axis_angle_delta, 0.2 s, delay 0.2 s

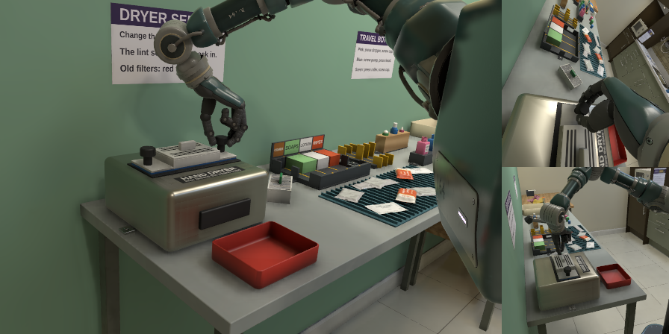R 438 -463 155, -2 -1 -100, -85 -53 2, 20, tips 15 27 124, 24 63 126, 6 61 125, -10 43 56, -22 42 51. Base. Camera 221 382 372, 17 -94 -30, -98 -20 8

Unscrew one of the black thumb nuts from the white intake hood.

position: 0.1 -0.1 0.5; rotation: 0.02 -0.01 1.00 57.4; gripper: 0.5; thumb: 0.1 1.8 -0.5; index: -0.3 -1.3 -0.5; middle: 0.0 -0.8 -0.4; ring: 0.0 0.0 0.0; little: 0.0 0.0 0.0
base: 0.0 0.0 0.0
